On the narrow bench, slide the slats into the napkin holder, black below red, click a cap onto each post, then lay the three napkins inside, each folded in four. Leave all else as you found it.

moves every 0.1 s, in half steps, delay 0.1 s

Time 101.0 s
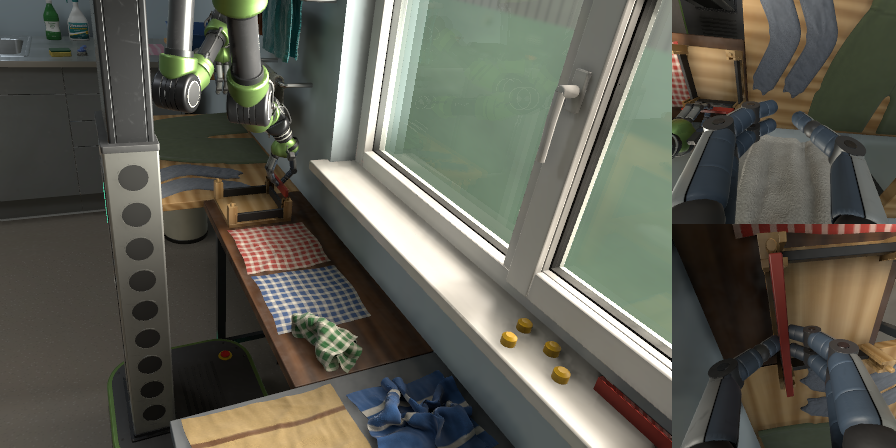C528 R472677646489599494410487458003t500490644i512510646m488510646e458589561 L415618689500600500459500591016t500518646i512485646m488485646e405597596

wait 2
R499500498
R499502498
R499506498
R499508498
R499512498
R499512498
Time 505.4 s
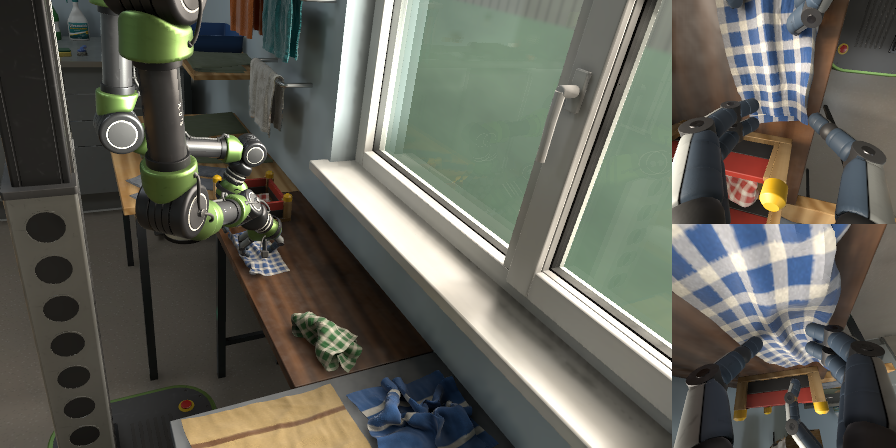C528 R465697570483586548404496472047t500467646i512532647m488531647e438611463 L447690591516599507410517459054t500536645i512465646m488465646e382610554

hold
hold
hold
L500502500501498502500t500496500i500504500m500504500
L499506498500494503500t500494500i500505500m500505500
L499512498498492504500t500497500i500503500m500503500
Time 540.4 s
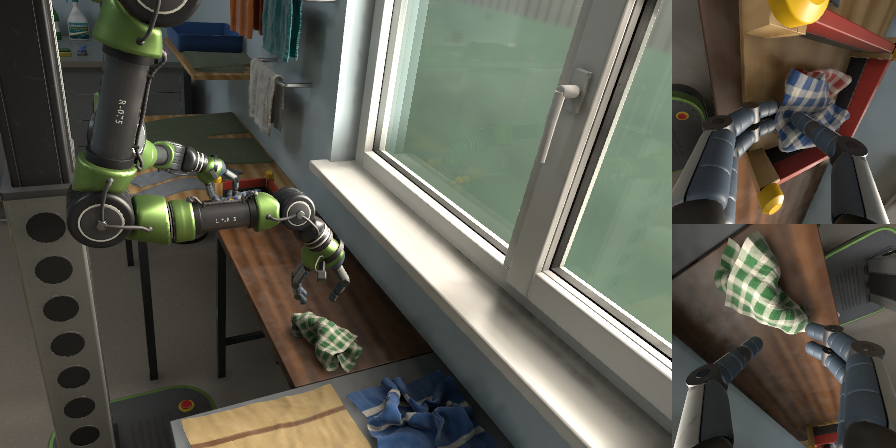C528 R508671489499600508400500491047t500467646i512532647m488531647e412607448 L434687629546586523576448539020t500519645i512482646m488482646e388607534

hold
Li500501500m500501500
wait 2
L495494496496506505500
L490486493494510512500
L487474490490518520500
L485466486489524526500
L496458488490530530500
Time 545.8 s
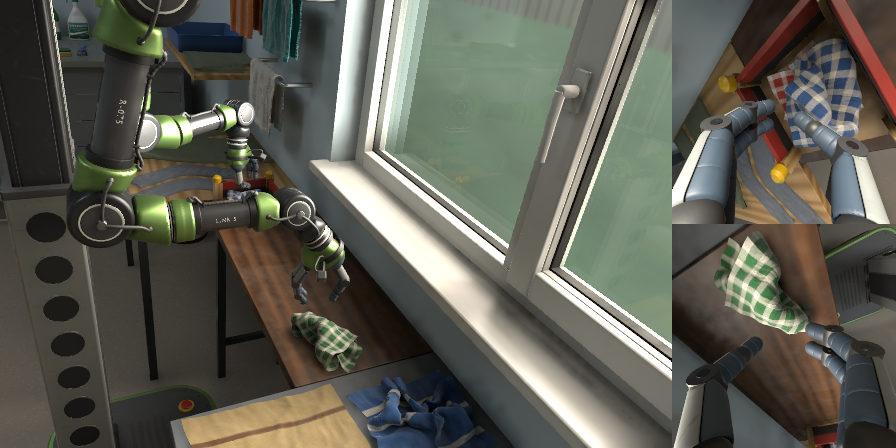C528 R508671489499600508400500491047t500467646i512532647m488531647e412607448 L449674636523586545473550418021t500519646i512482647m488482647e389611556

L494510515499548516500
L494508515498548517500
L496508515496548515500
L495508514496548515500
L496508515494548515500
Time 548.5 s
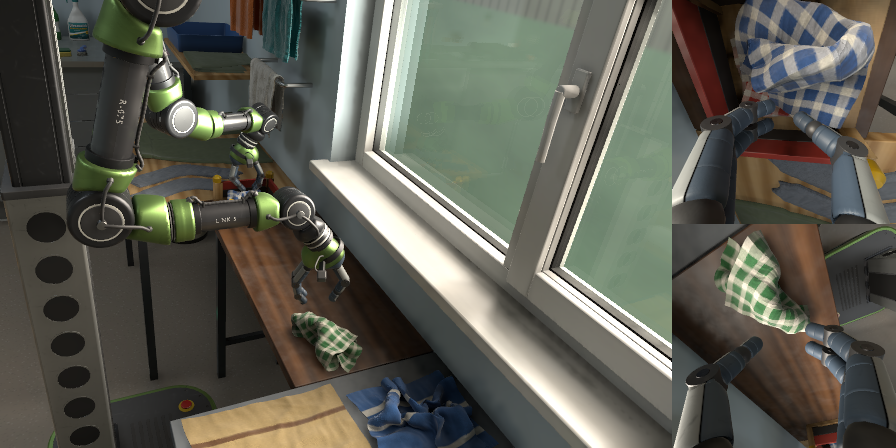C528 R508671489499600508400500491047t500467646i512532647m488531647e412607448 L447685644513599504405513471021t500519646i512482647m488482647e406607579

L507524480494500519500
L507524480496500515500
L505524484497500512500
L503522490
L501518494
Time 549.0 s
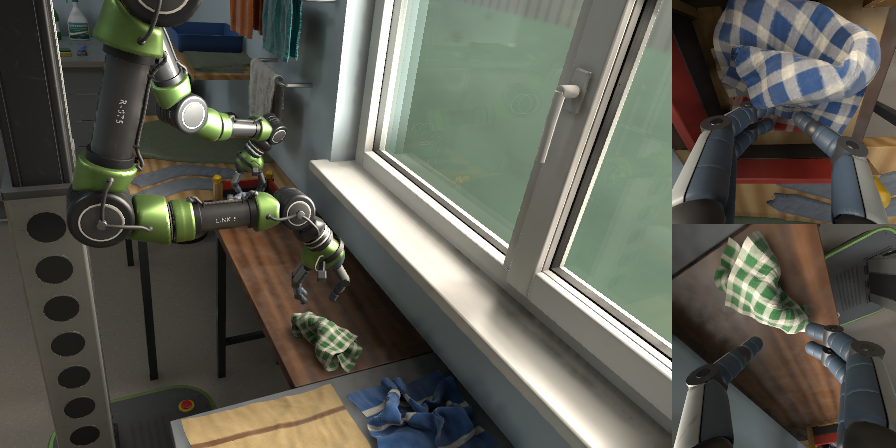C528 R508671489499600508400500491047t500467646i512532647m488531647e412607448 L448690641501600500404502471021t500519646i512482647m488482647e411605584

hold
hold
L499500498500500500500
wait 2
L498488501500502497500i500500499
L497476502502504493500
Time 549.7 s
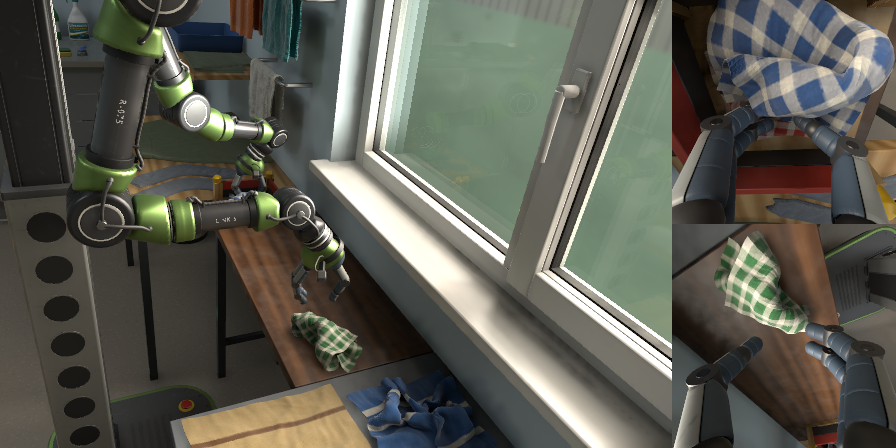C528 R508671489499600508400500491047t500467646i512532647m488531647e412607448 L448692641500600500404500471021t500519646i512482647m488482647e413605585

L495456504504510489500
L494442502506516485500
L499440498509528486500
L500448493512534489500i500500501
L501466492510530493500
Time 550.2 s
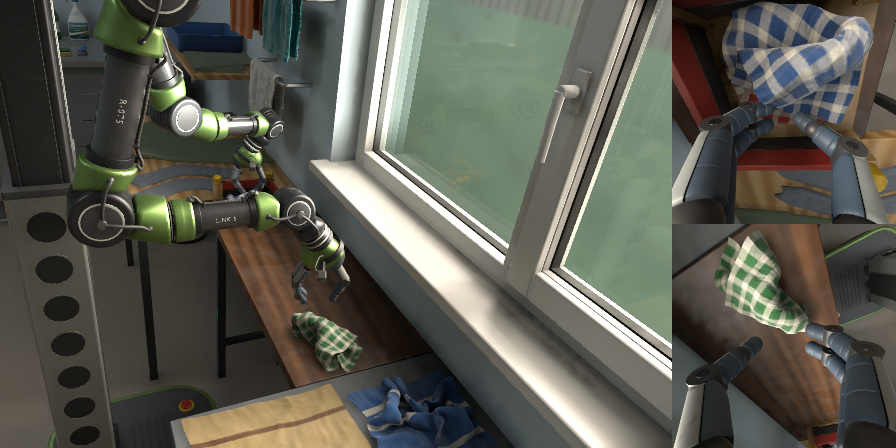C528 R508671489499600508400500491047t500467646i512532647m488531647e412607448 L448684642508600503403508479020t500519646i512482646m488482647e407607579

hold
hold
hold
L500498500
hold
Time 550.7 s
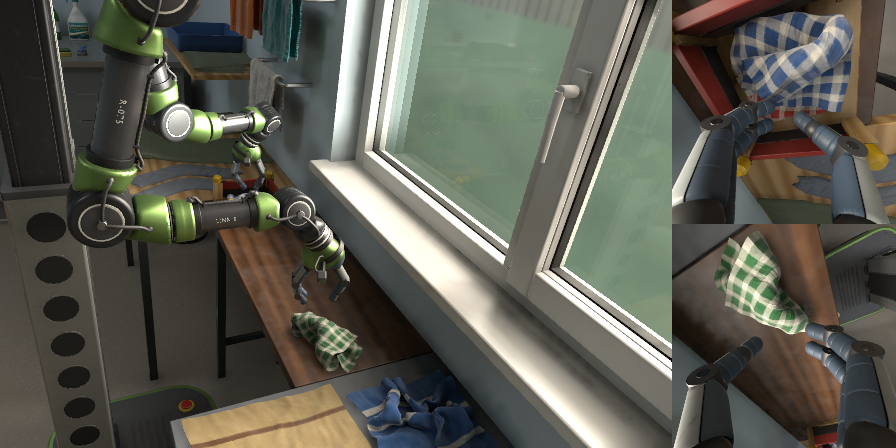C528 R508671489499600508400500491047t500467646i512532647m488531647e412607448 L449680641511599505401511492021t500519646i512482647m488482647e404608575

L499496498502502499500t500504500i500496500m500496500
L501488494505514496500t500512500i500488500m500488500
L503478490510528493500t500517500i500482500m500483500
L506470488511540492500
L506468488511546492500
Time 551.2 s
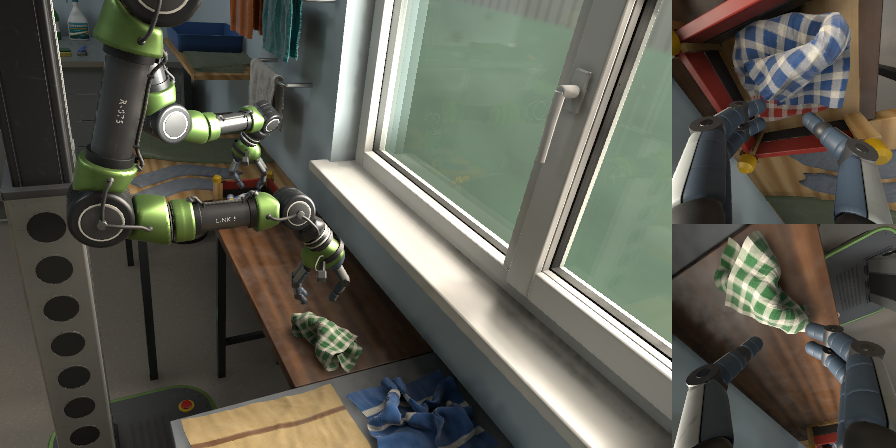C528 R508671489499600508400500491047t500467646i512532647m488531647e412607448 L449678640514599507401514501046t500532646i512469647m488470647e403609573

L506474488506548495500
L506484488503548500500
L507492490499548506500
L507498490499548508500
L508498491499548508500
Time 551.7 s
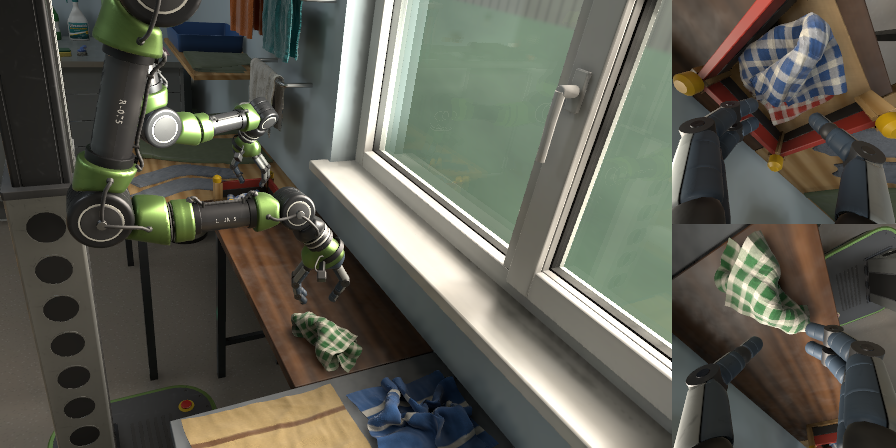C528 R508671489499600508400500491047t500467646i512532647m488531647e412607448 L451675638517598505407514533056t500537646i512464647m488464647e399610567

L507500490500548510500
L506500488500548510500
L506500488501550512500
L506500488500550510500
L507500490503548510500
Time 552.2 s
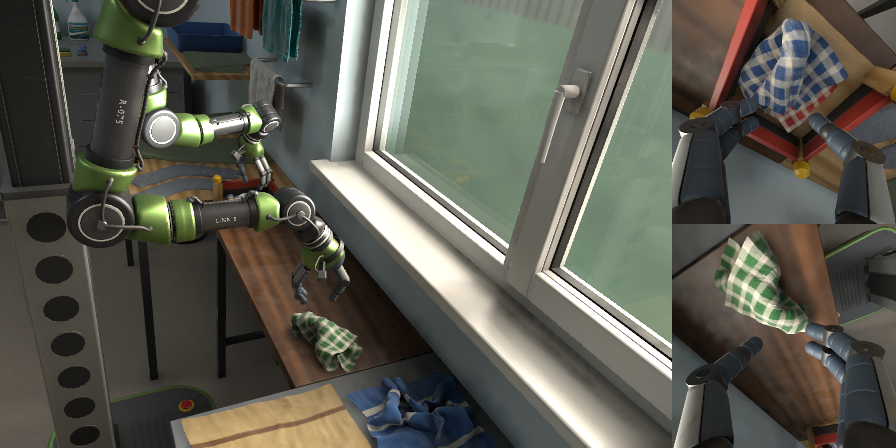C528 R508671489499600508400500491047t500467646i512532647m488531647e412607448 L452675636510599500422508561056t500537646i512464647m488464647e398610566

L509500488503548510500
L508502487503548510500
L506500488503546510500
L506500488503542508500
L506500491504534505500
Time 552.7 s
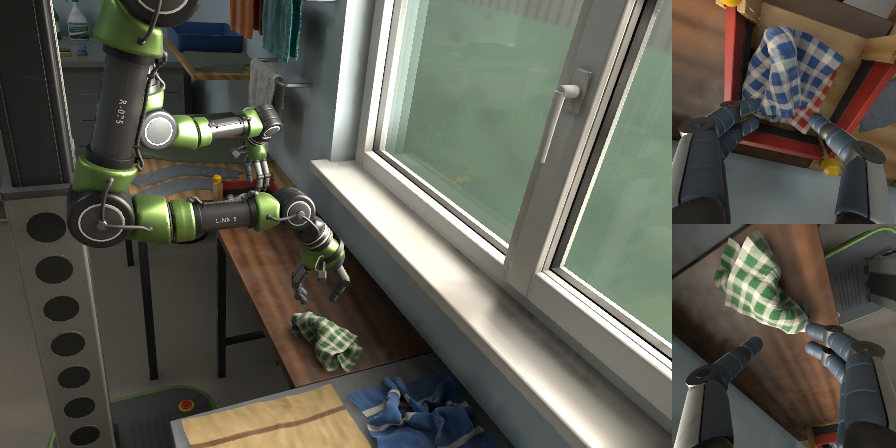C528 R508671489499600508400500491047t500467646i512532647m488531647e412607448 L454675634503600499445503584056t500537646i512464647m488464647e397610564

L504500495504526505500
L502500496502516503500
hold
hold
hold
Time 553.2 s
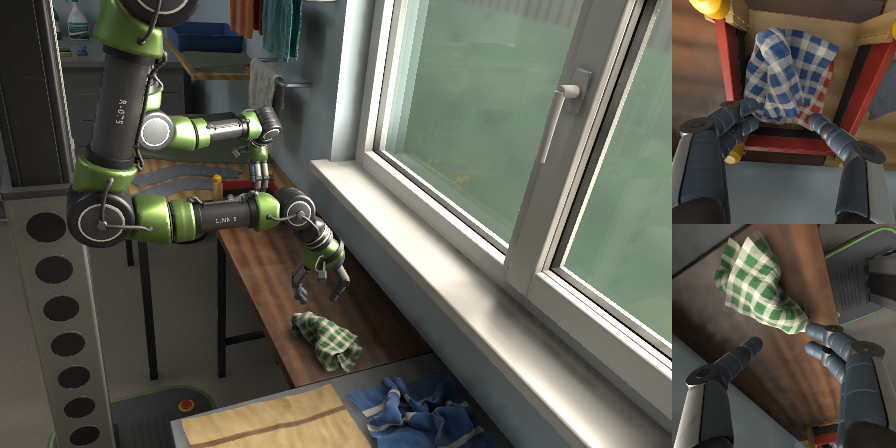C528 R508671489499600508400500491047t500467646i512532647m488531647e412607448 L455675633500600500458500591056t500537646i512464647m488464647e396611563

L499506498
L498518497
L498532497
L499544498
L499548498499502498500
L499546498
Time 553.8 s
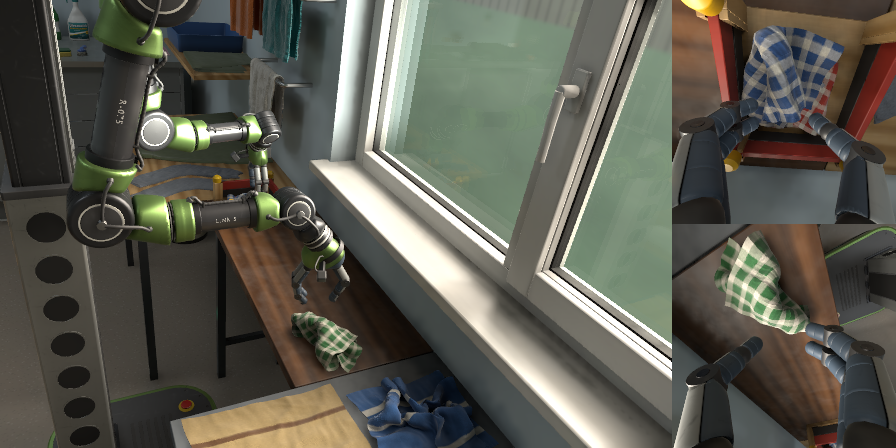C528 R508671489499600508400500491047t500467646i512532647m488531647e412607448 L455679633500600500458500591056t500537646i512464647m488464647e396611563

L498538497
L498530497500500500500
hold
hold
hold
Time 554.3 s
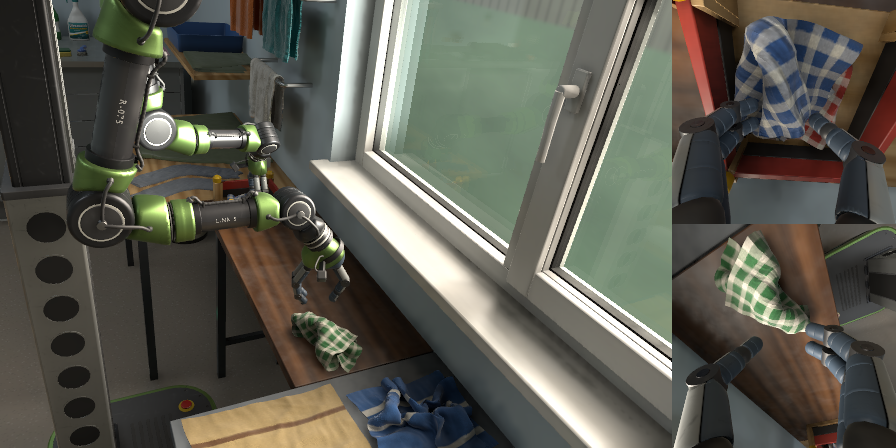C528 R508671489499600508400500491047t500467646i512532647m488531647e412607448 L455687633500600500458500591056t500537646i512464647m488464647e397610564

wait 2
Lt500499500i500501500m500501500
Lt500495500i500505500m500505500
hold
Lt500495500i500506500m500505500
Lt500495500i500506500m500506500
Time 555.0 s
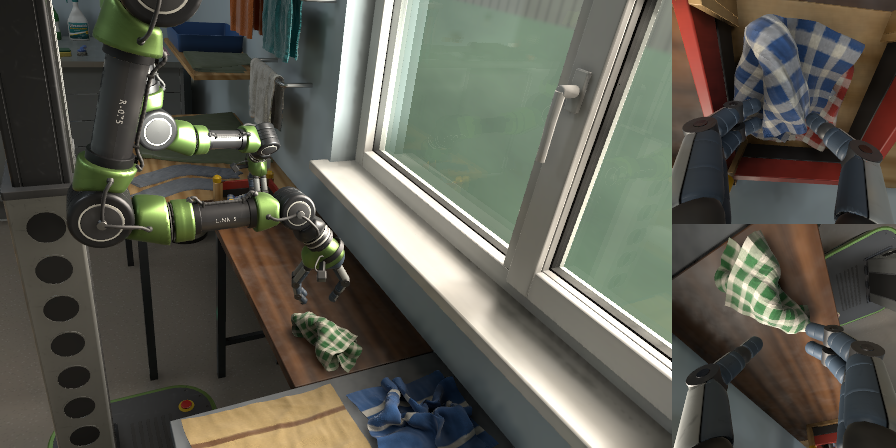C528 R508671489499600508400500491047t500467646i512532647m488531647e412607448 L455687633500600500458500591048t500533646i512468647m488468647e397610564

Lt500495500i500506500m500506500
Lt500495500i500506500m500506500
Lt500495500i500506500m500506500
Lt500495500i500506500m500506500
Lt500495500i500506500m500506500
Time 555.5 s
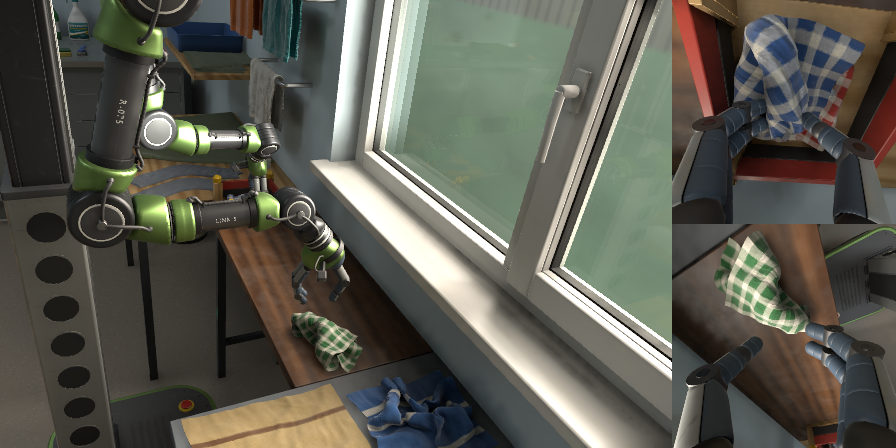C528 R508671489499600508400500491047t500467646i512532647m488531647e412607448 L455687633500600500458500591033t500526646i512476647m488476647e397610564

Lt500495500i500506500m500506500
Lt500495500i500506500m500506500
Lt500495500i500506500m500506500
Lt500495500i500506500m500506500
Lt500495500i500506500m500506500
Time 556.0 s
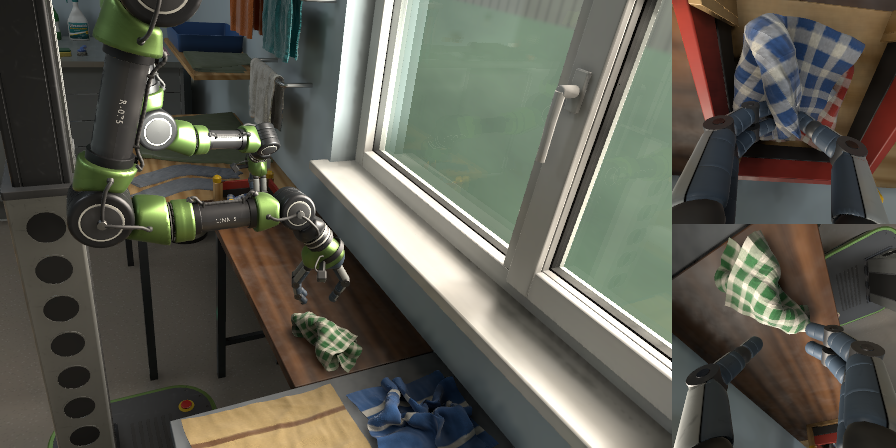C528 R508671489499600508400500491047t500467646i512532647m488531647e412607448 L455687633500600500458500591017t500518646i512485647m488485647e397610564

Lt500495500i500506500m500506500
Lt500495500i500507500m500506500
Lt500494500i500507500m500506500
Lt500494499i500507499m500506499
Lt500494500i500507499m500507499
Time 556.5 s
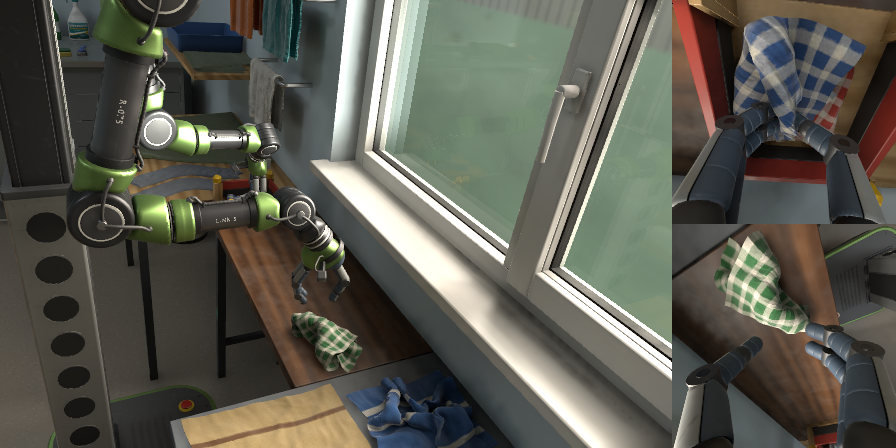C528 R508671489499600508400500491047t500467646i512532647m488531647e412607448 L455687633500600500458500591001t500511646i512493648m488493647e397610564

Lt500494500i500506499m500507499
Lt500492497i500507497m500507497
Lt500479489i500518491m500517492
Lt500469480i500527485m500525486
Lt500467478i500529483m500526484
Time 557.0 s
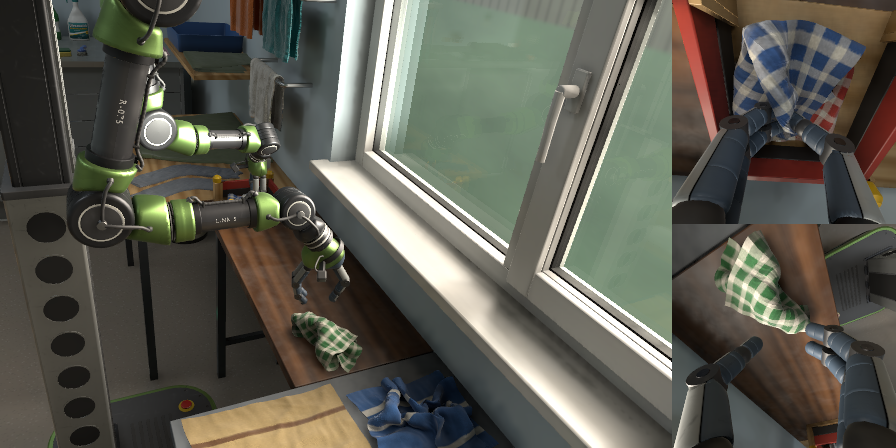C528 R508671489499600508400500491047t500467646i512532647m488531647e412607448 L455687633500600500458500591000t500508646i512495648m488497647e397610564

hold
Lm500523486
Lt500470480
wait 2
L497482500
L497460500500500497500
L496428498502500496500
L495404496504500495500
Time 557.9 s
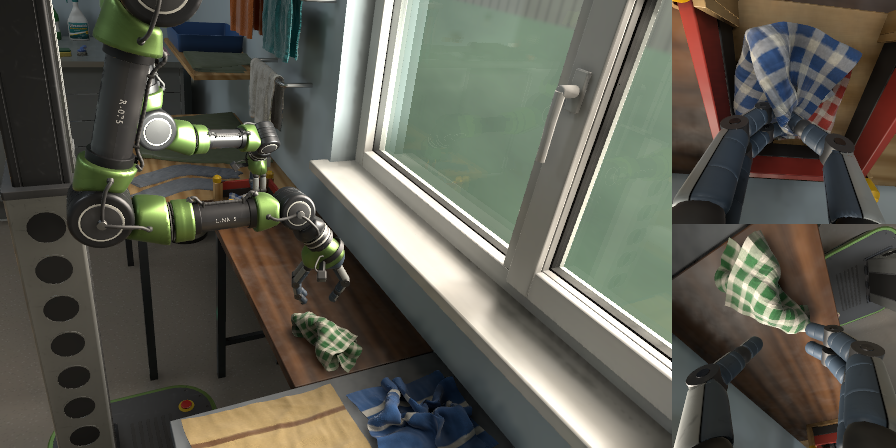C528 R508671489499600508400500491047t500467646i512532647m488531647e412607448 L455685633500600500458500591000t500507645i512496647m488500646e396611564

L494388495504500495500
L494380495504500492500
L495380494503500490500
L495378494503500488500
L497378492502500486500
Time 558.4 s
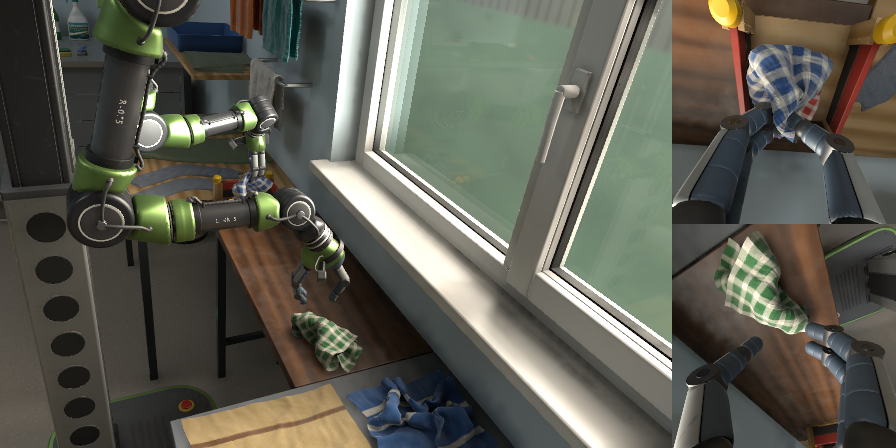C528 R508671489499600508400500491047t500467646i512532647m488531647e412607448 L454665632505600502458500591000t500507645i512496647m488500646e392611560

L496380491502500483500
L496380488503500480500
L498380487502500479500
L504384475502500479500
L512394459499498478500
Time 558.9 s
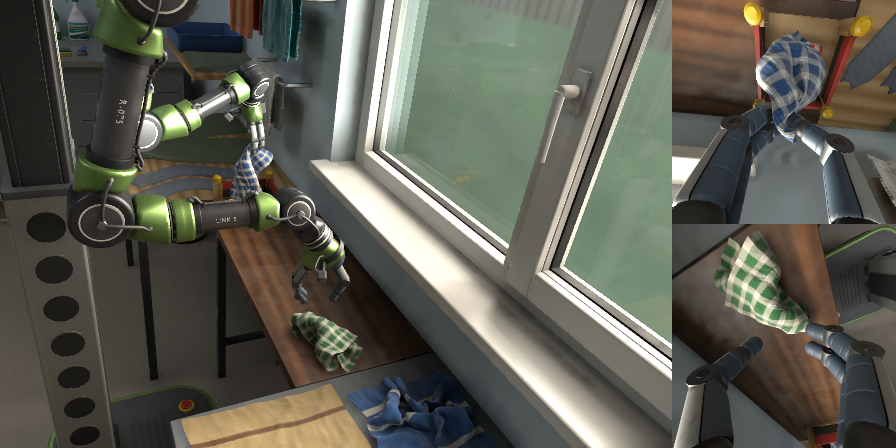C528 R508671489499600508400500491047t500467646i512532647m488531647e412607448 L454641631517598505458503591000t500507645i512496647m488500646e390611558

L523414435497498480500
L532436416494498479500
L540462400493500480500
L542482393491500482500
L544502392490500483500
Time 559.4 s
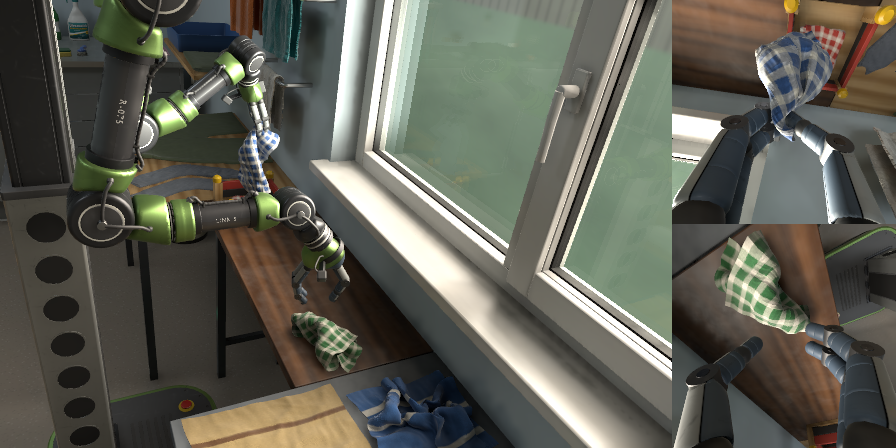C528 R508671489499600508400500491047t500467646i512532647m488531647e412607448 L459625619530595503458510590000t500507645i512496648m488500646e388611557

L543518395490498483500
L539530403489498486500
L535534411490498487500
L527530427490500490500
L522524443
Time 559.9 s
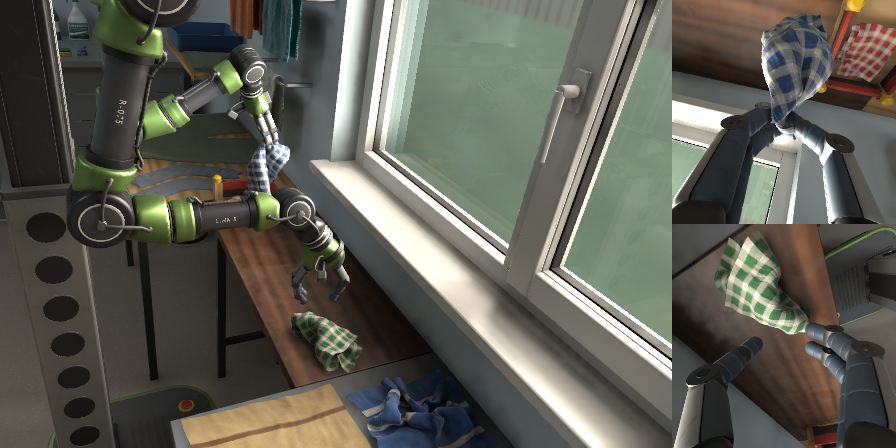C528 R508671489499600508400500491047t500467646i512532647m488531647e412607448 L468628599540592498459520589000t500507645i512496648m488500646e381610555

L514514465495500494500
L507506482498500497500
hold
hold
L499500498
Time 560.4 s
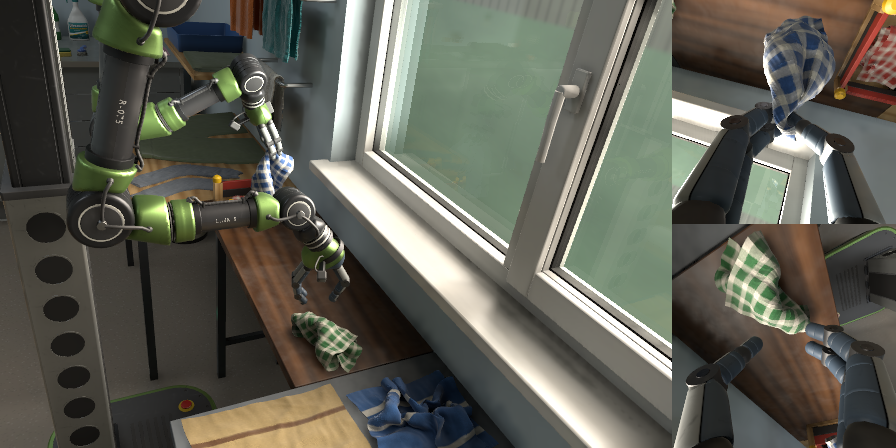C528 R508671489499600508400500491047t500467646i512532647m488531647e412607448 L471631591543590496459524588000t500507645i512496648m488500645e378610555

hold
hold
hold
hold
hold
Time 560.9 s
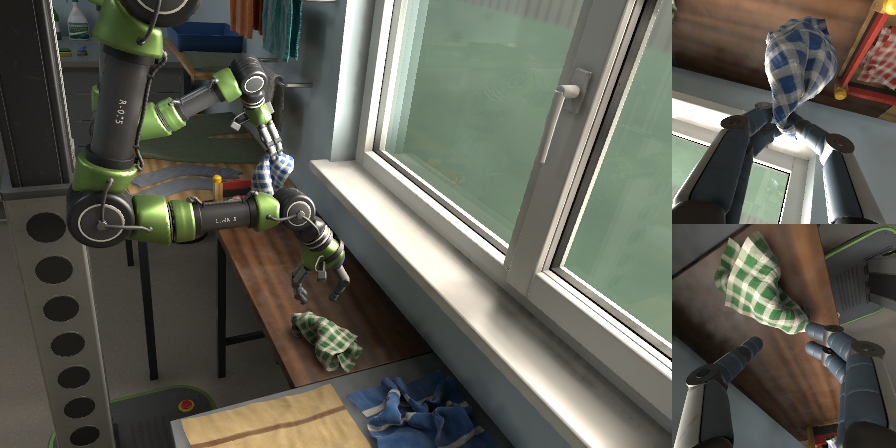C528 R508671489499600508400500491047t500467646i512532647m488531647e412607448 L471631591543590495460524588000t500507645i512496648m488500645e378610555

hold
hold
hold
hold
hold
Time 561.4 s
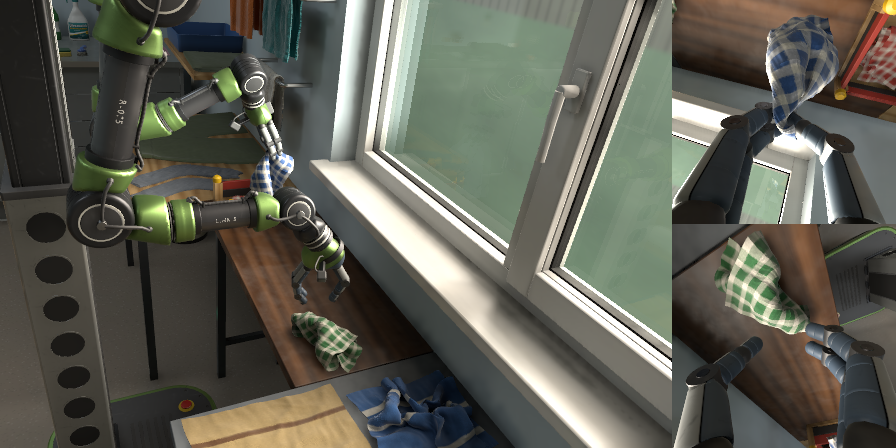C528 R508671489499600508400500491047t500467646i512532647m488531647e412607448 L471631591543590495460524588000t500507645i512496648m488500645e378610555

hold
hold
hold
hold
hold
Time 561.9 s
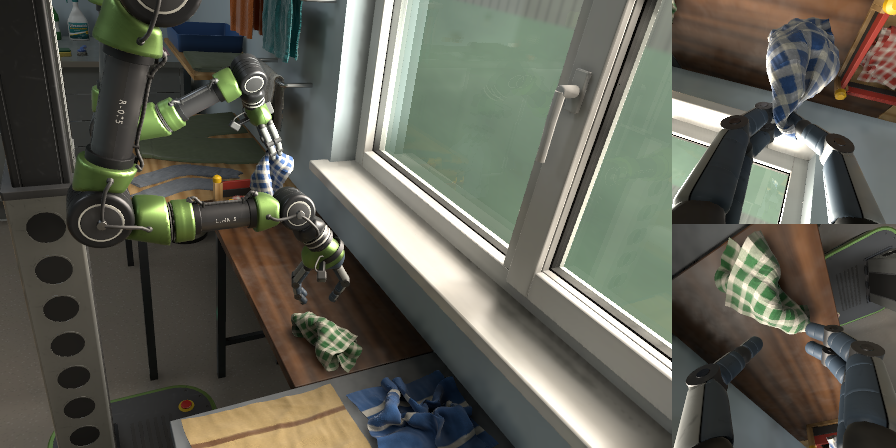C528 R508671489499600508400500491047t500467646i512532647m488531647e412607448 L471631591543590495460524588000t500507645i512496648m488500645e378610555

hold
hold
hold
hold
hold
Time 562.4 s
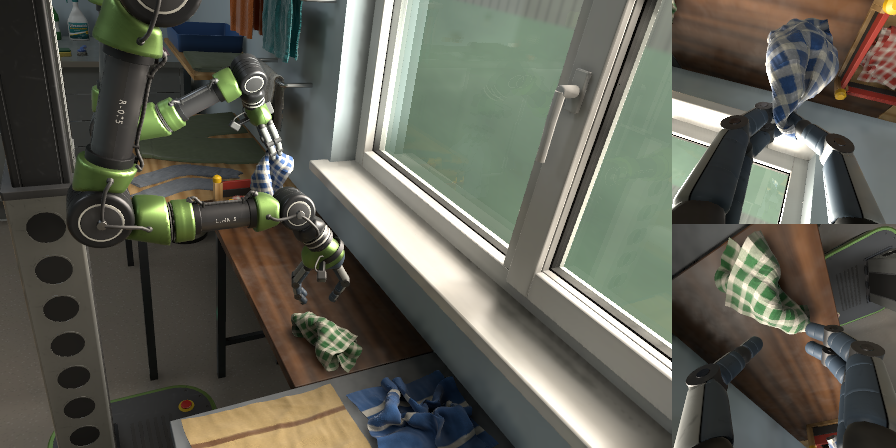C528 R508671489499600508400500491047t500467646i512532647m488531647e412607448 L471631591543590495460524588000t500507645i512496648m488500645e378610555

hold
L512504496
L526510491
L546518485
L563524480
L573530477498500501500
L578530477
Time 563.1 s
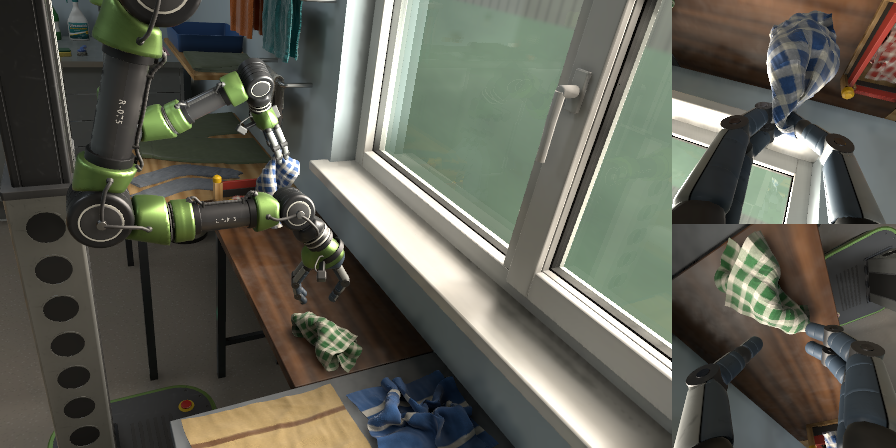C528 R508671489499600508400500491047t500467646i512532647m488531647e412607448 L477634590543590496459524588000t500507645i512496648m488500645e383610557

L580532477
L578530477
L573530477
L567526479
L555522483498500501500
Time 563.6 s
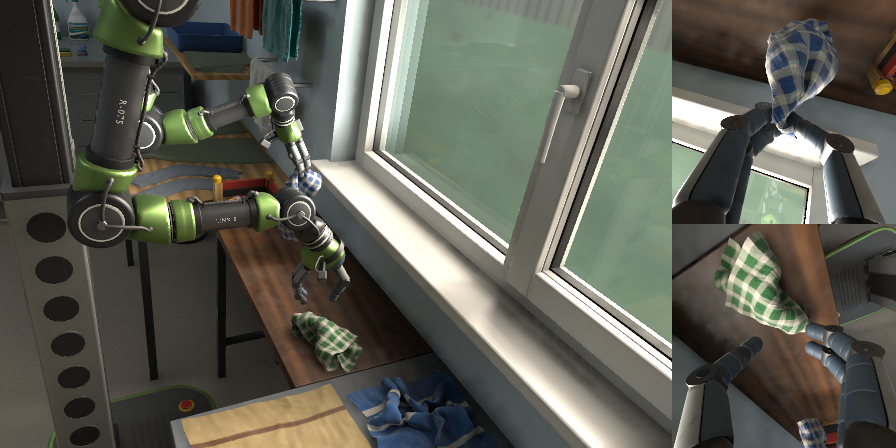C528 R508671489499600508400500491047t500467646i512532647m488531647e412607448 L493640585542590495459524588000t500507645i512496648m488500645e395611560

L542516486
L526510491
hold
hold
hold
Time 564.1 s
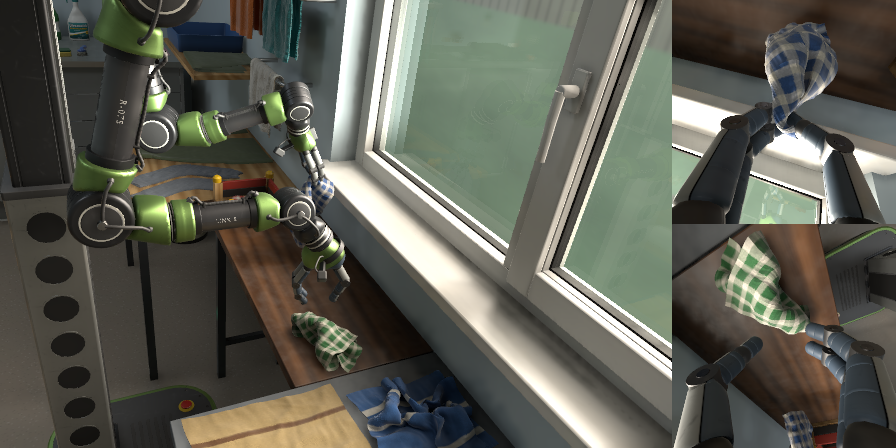C528 R508671489499600508400500491047t500467646i512532647m488531647e412607448 L502643583542591494459524588000t500507645i512496648m488500646e402610560

hold
hold
hold
hold
hold
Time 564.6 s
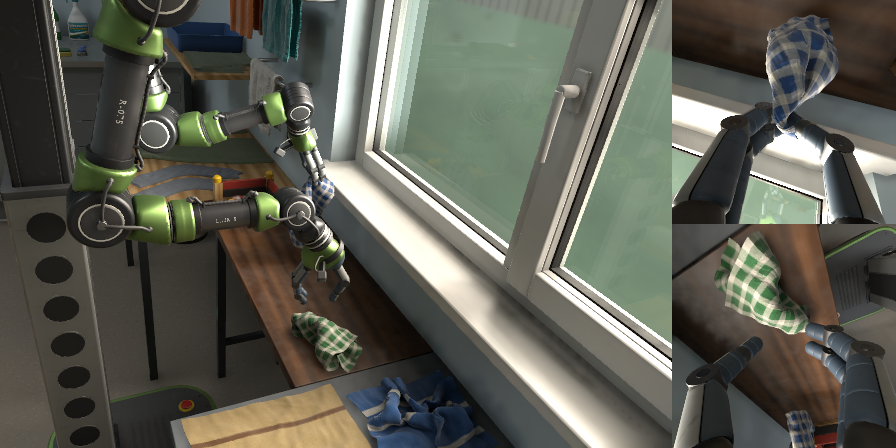C528 R508671489499600508400500491047t500467646i512532647m488531647e412607448 L502643583542591494459524588000t500507645i512496648m488500645e402610560

hold
L497498500
hold
hold
hold
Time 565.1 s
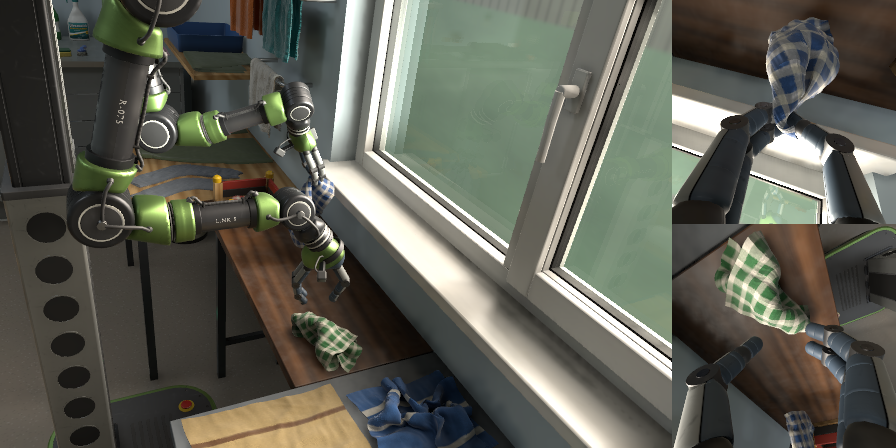C528 R508671489499600508400500491047t500467646i512532647m488531647e412607448 L502643583542591494459524588000t500507645i512496648m488500646e402610560

hold
hold
hold
hold
hold
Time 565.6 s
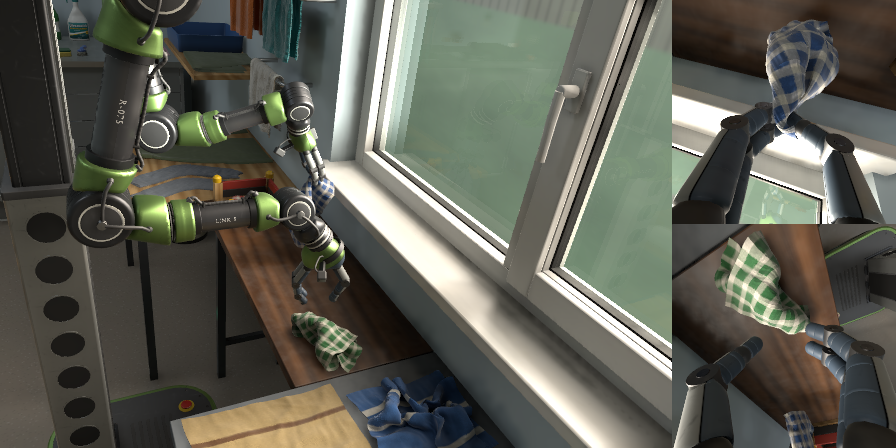C528 R508671489499600508400500491047t500467646i512532647m488531647e412607448 L502643583542591494459524588000t500507645i512496648m488500646e402610560

hold
hold
hold
hold
L491498502499494498500
L482498506496484498500
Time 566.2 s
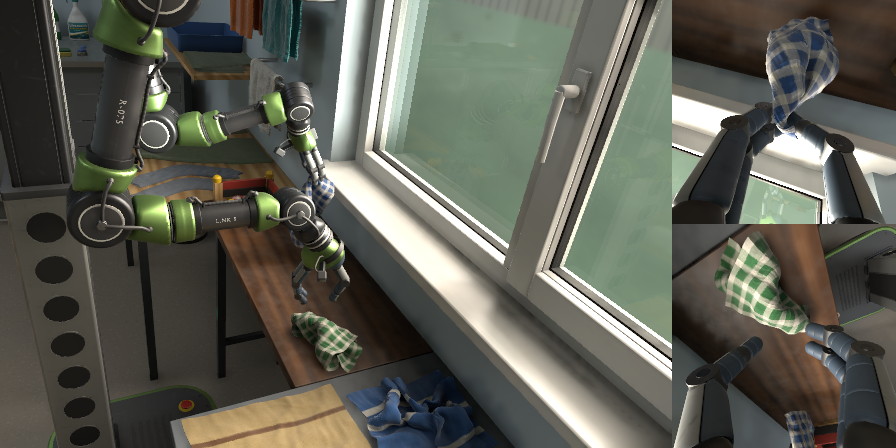C528 R508671489499600508400500491047t500467646i512532647m488531647e412607448 L502643583542591494459524588000t500507645i512496648m488500645e402610560

L470498510494472495500
L460498513491462494500
L454496515490456493500
L452498516487452492500
L452496516488452491500
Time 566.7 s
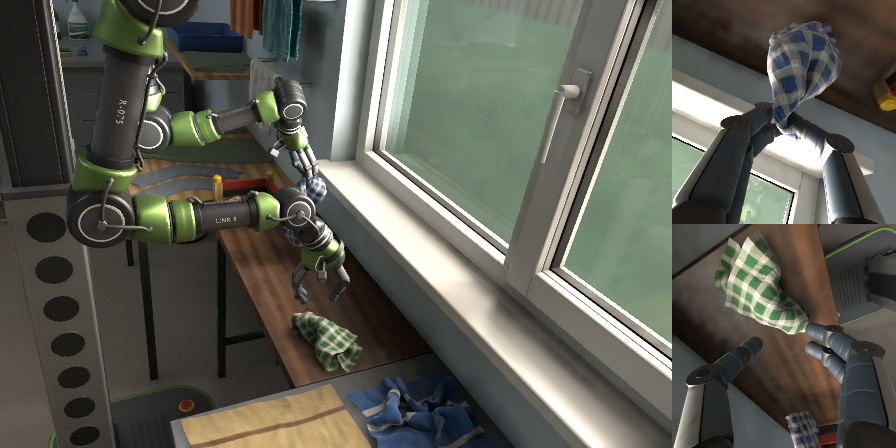C528 R508671489499600509400500491047t500467646i512532647m488531647e412607448 L496643585546589499443530576000t500507645i512496648m488501645e398610560

L450498517488452491500
L452496516490452490500
L449498516490452490500
L451498514490452490500
L451498512490452490500
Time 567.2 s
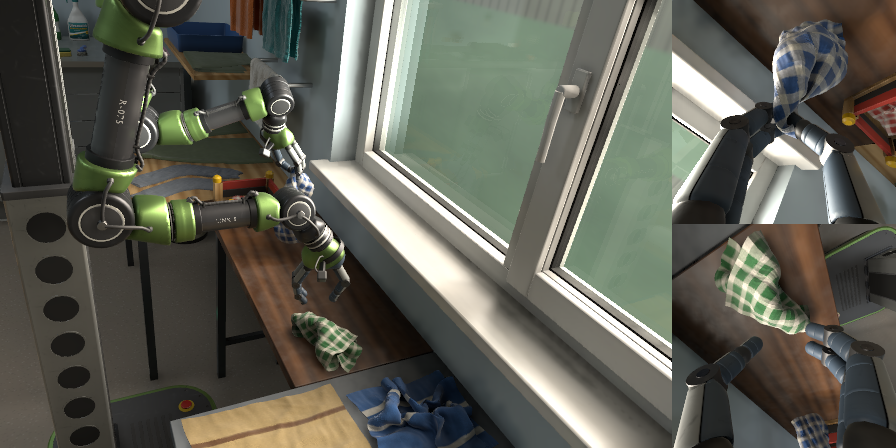C528 R508671489499600508400500491047t500467646i512532647m488531647e412607448 L486643589550586508424540551000t500507645i512496648m488501645e391611559

L456498511487454490500
L458500507483454490500t500470480
L461502504479456488500
L462502503478456487500
L462502503478458487500
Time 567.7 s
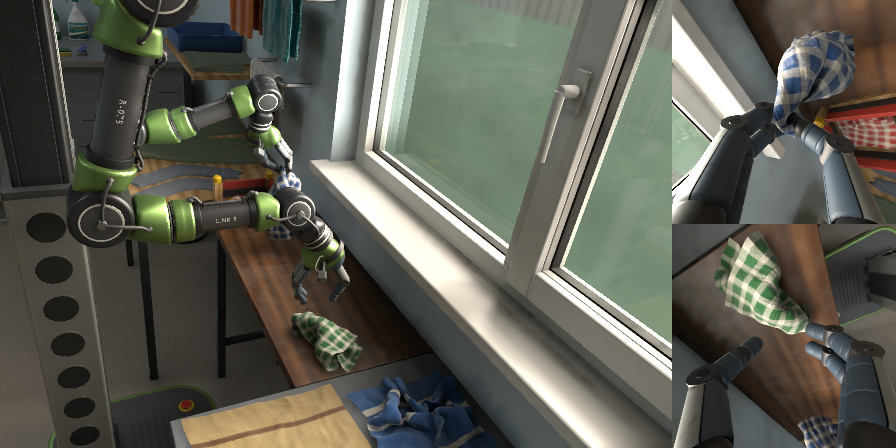C528 R508671489499600508400500491047t500467646i512532647m488531647e412607448 L478643591553583516416549521000t500507645i512496648m488501645e384611557

L461502502478458484500
L461502502480458483500
L461502502482458479500
L460502500483458478500
L462506499484458479500
